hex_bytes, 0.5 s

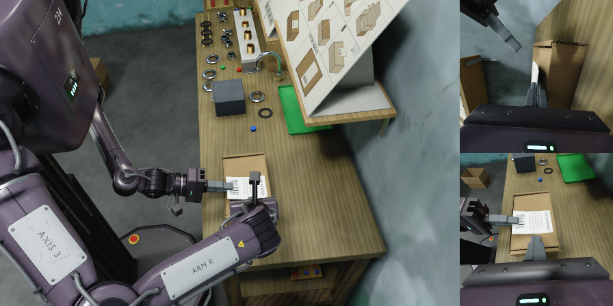R -2 795 487, -4 71 71, 100 -1 6, 0. L -68 835 560, 97 24 5, -24 97 -1, 0. Base. Camera 916, -6 77 63, 100 8 0

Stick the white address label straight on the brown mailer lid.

8A87ED8C77F78087F7FF38097FF804800800800FFF800800800
